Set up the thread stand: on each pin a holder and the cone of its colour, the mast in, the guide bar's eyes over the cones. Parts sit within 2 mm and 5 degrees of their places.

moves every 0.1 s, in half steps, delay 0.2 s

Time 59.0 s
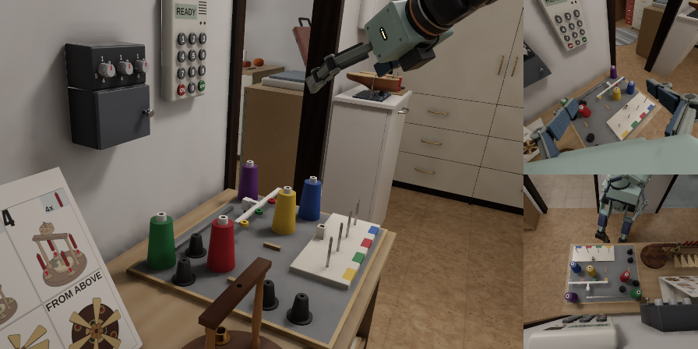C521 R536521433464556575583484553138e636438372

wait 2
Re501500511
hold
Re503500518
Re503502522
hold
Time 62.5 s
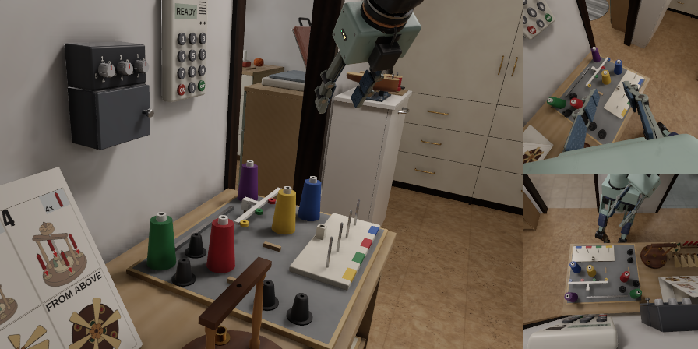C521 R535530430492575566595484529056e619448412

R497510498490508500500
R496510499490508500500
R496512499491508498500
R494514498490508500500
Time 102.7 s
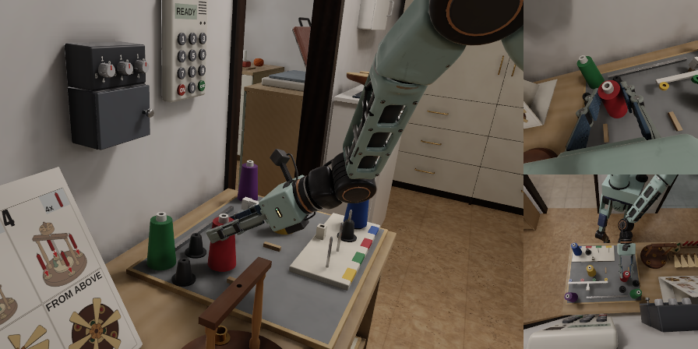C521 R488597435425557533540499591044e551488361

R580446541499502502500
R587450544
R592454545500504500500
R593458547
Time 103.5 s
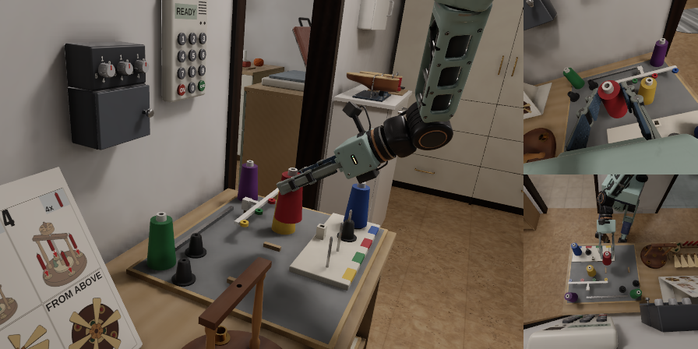C521 R523577452426557536543500590044e564467375

R598482550500504500500
R598486547
R589494543500502500500
R574504536
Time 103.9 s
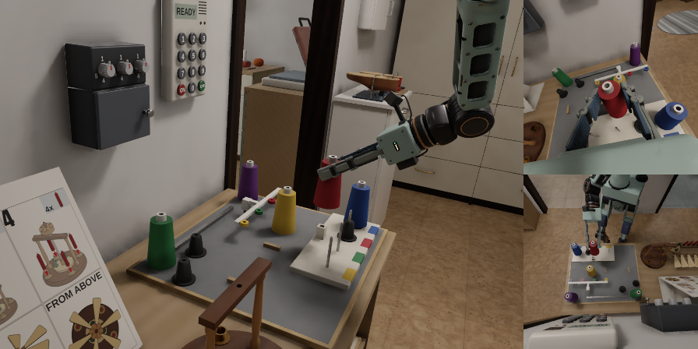C521 R547572464427557538546500589044e570464391

R544516522
R518522509
R503516502
R500506500
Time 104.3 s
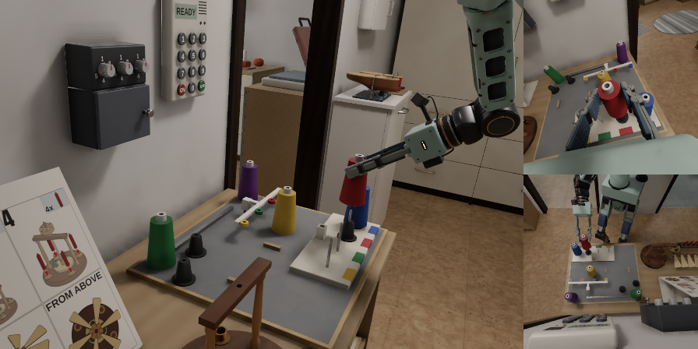C521 R557574469427557538546500589044e571466400

hold
hold
hold
R502504501
R500512503
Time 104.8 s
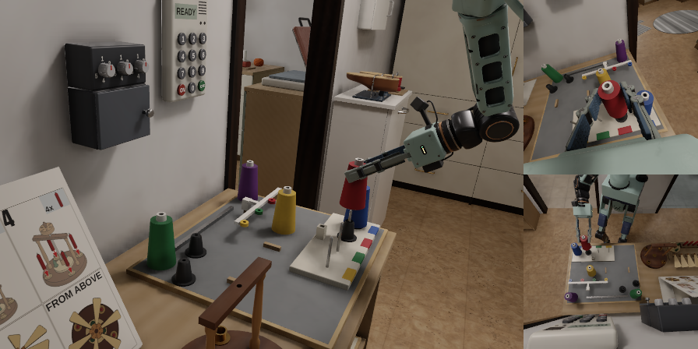C521 R558575470427557538546500589044e570468402

R500520503e484524513
R502528501
R500540500
R500548500
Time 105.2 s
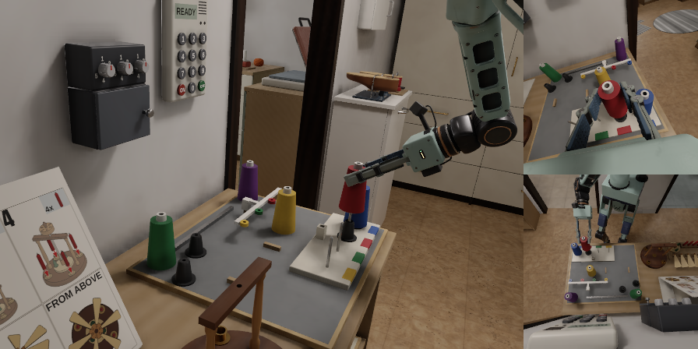C521 R558579470427557538546500589044e568471404

R500550500
R500546500
R500538500497500500500
R501530498
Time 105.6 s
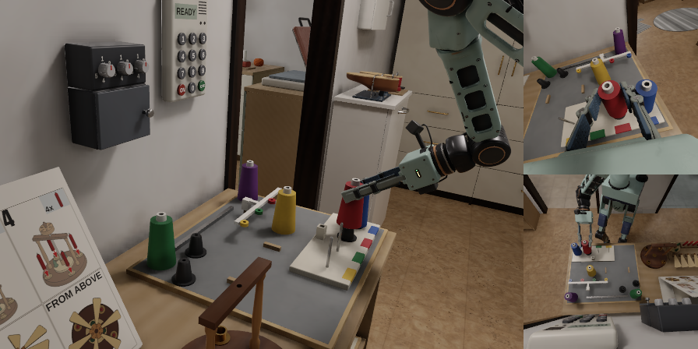C521 R557589470427557538546500589044e564480410

R501520498
R500510500
R500504500
hold
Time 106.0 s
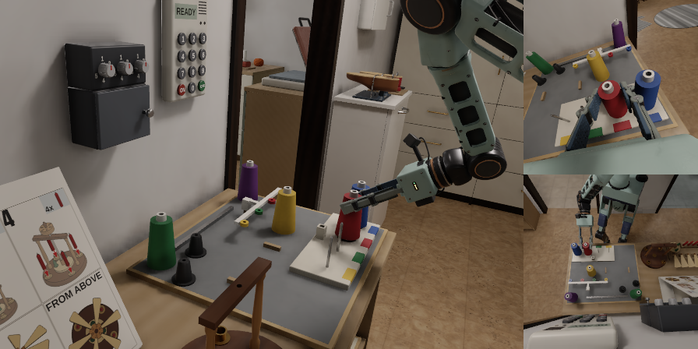C521 R558595470427557538546501589044e563487414

hold
R500500500500500500511
hold
hold
hold
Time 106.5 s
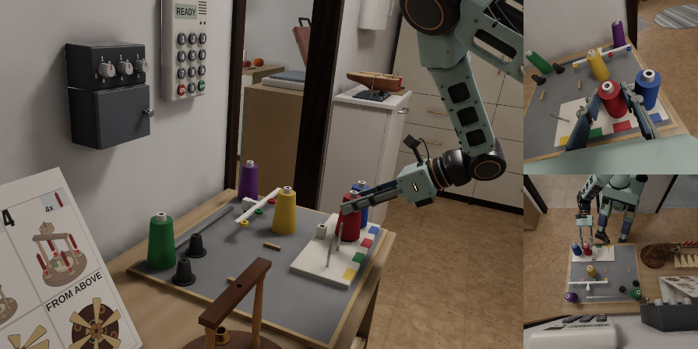C521 R558595470427557538546501589044e562487414

hold
hold
R497482498
R491462495
R473450489
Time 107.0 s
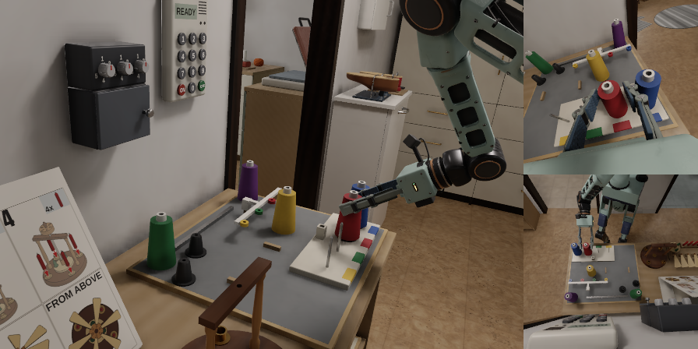C521 R558595470427557538546501589055e563486413

R454454481
R430476469
R410500462502498501500e476490427
R400520458
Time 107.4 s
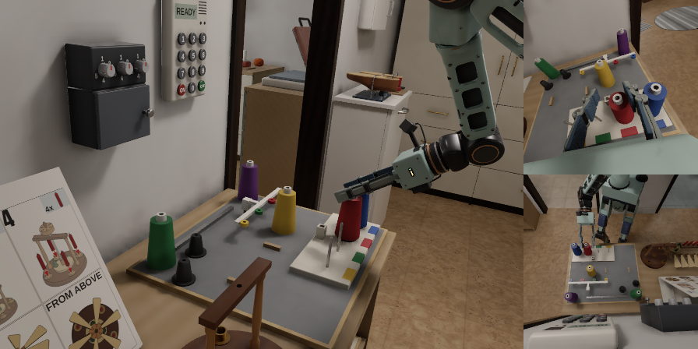C521 R552586467427557538546501589055e564477405

R400530458502498501500
R401532457
R403532458502498501500
R401532457
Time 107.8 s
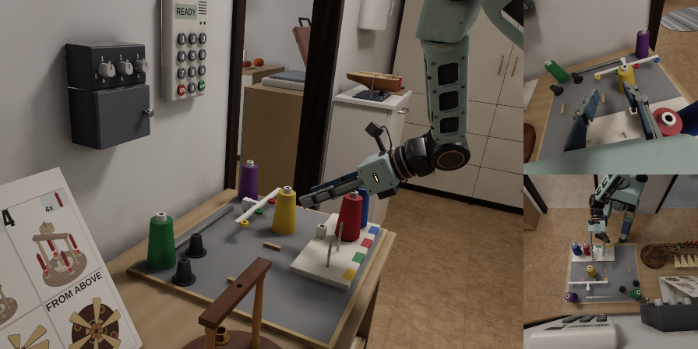C521 R531589459426556537545500589055e559477390

R401534457502498501500
R400532458502498501500
R402534460502498501500
R408532465
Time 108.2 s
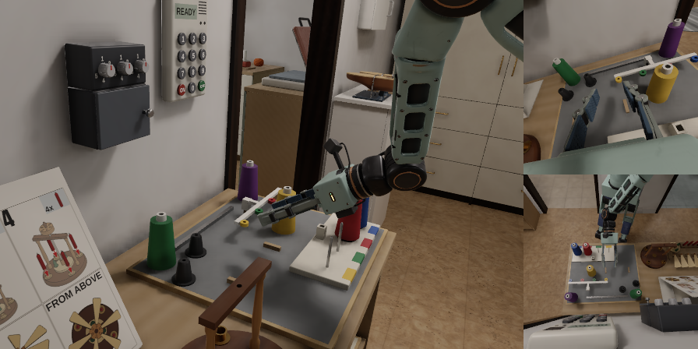C521 R510596449425555537544500590055e553482379

R419530473
R438524484
R461518494
R483508502
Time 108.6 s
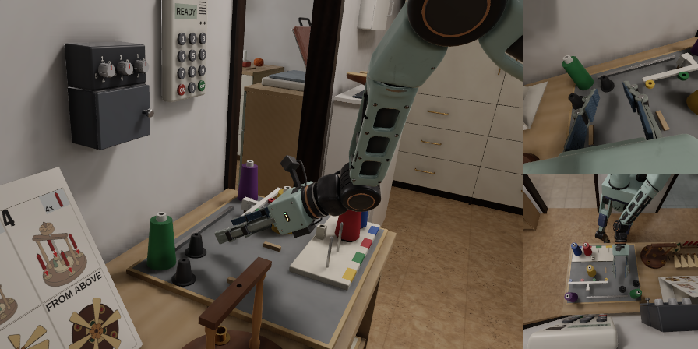C521 R490603441424555536543500590055e549490371

hold
R500498500502498501500
R500498500
R500500500500500500500
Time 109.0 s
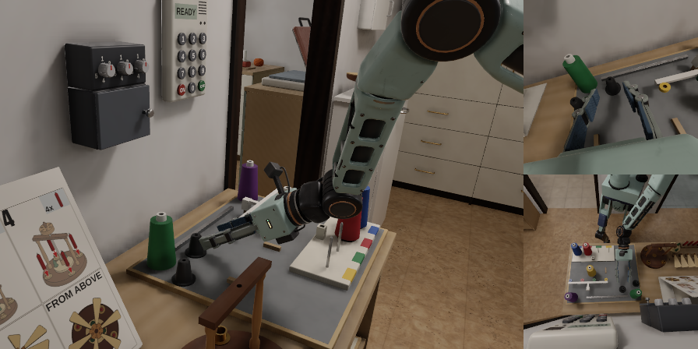C521 R485605441425555536543500590055e548493370

hold
hold
R487510507
R473520514
R461530523
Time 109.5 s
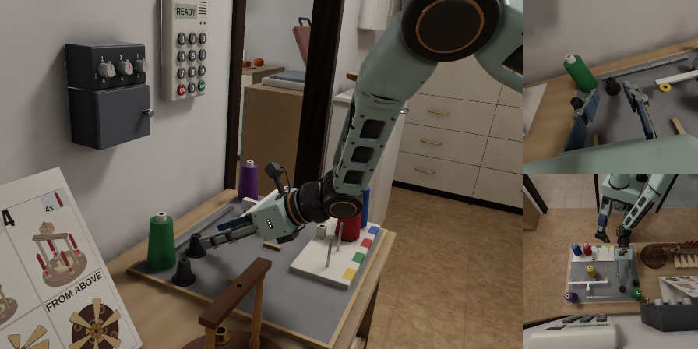C521 R485605440424554536543500590055e547493370

R456534523501500498500
R462528518
R473518512
R487508507
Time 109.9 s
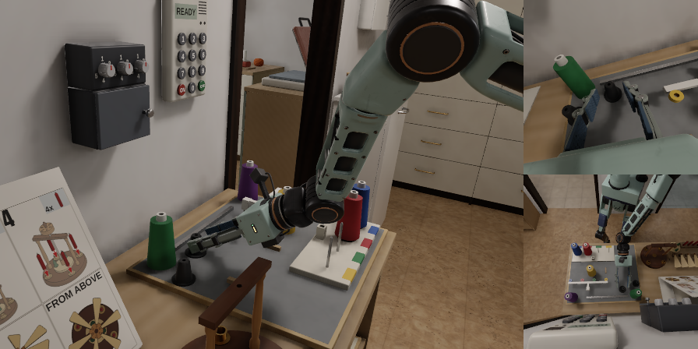C521 R476611445424554536543499590055e544502373

R496504502
hold
R500500500
hold
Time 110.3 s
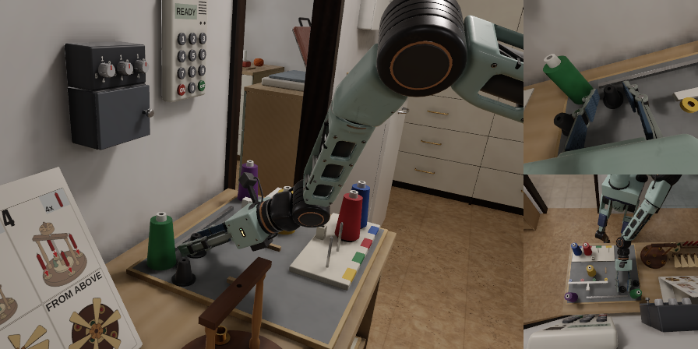C521 R473613446425554537543499590055e544503374

hold
R500500500500500500462
hold
hold
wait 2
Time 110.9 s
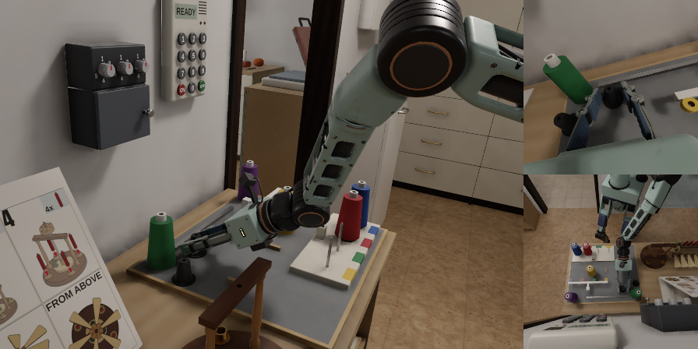C521 R473613446425554537543499590039e544503374

hold
hold
hold
hold
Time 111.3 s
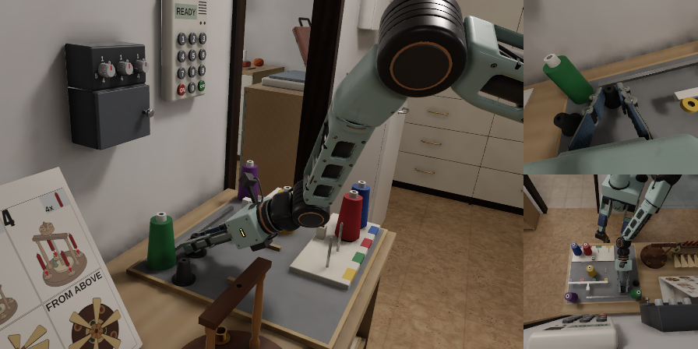C521 R473613446425554537543499590028e544503374

hold
R503484500
R512466497
R535452495500498500500e519444505
R559446491500494500500e525434510
R577446490499488502500e527438517
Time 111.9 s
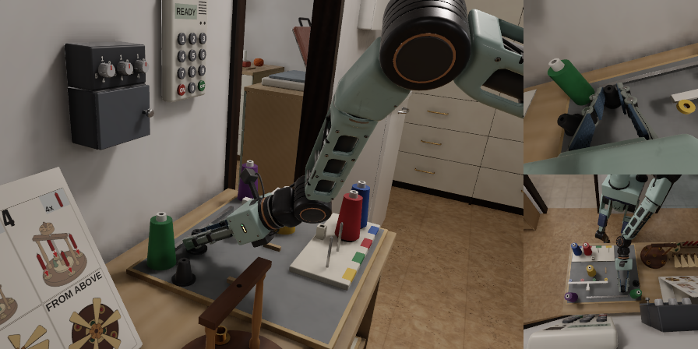C521 R474610446425554537543499590028e545500374

R587450488499482502500
R591456486498478499500
R595458487498478499500
R597462485500478500500
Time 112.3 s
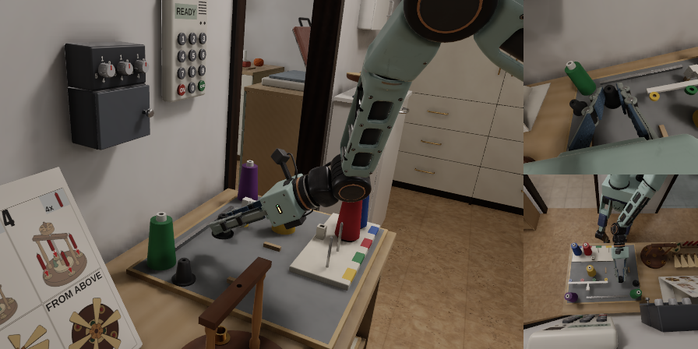C521 R489598444422554531536499593028e551487376

R599468485500478500500
R599474485499478502500
R599478485499478502500
R601484486499478502500
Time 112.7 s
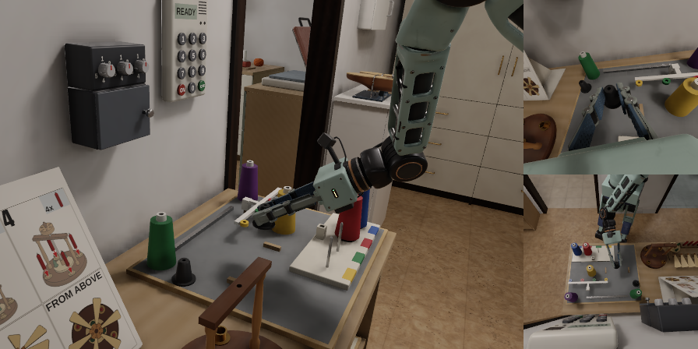C521 R513589441418554516518498598028e558477386

R599490485500480500500
R588498486500484500500
R568506488500490500500
R539516496
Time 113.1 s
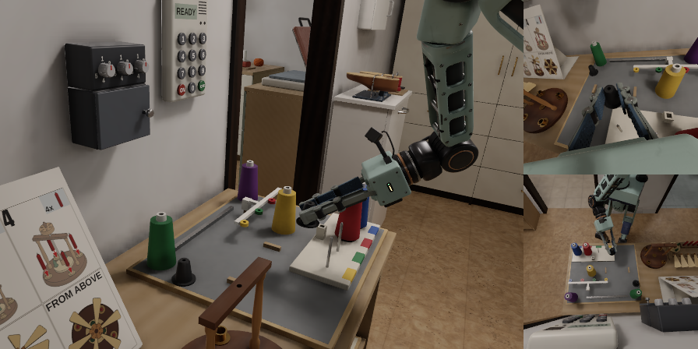C521 R532586438416554505505498600028e560477395

R518524499
R506518499
R500506500
hold
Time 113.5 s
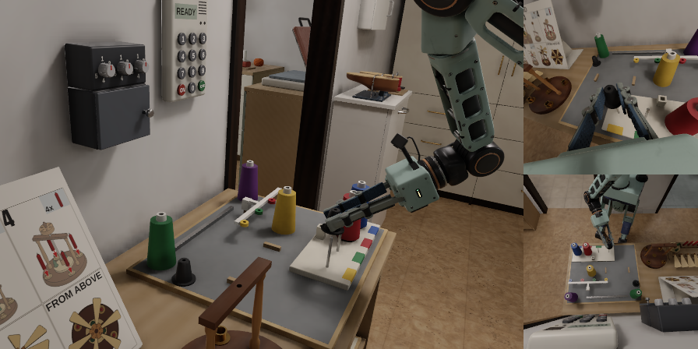C521 R542590436416554502501499600028e559482403

hold
hold
R499506502498500499500
R499514502
R499522502
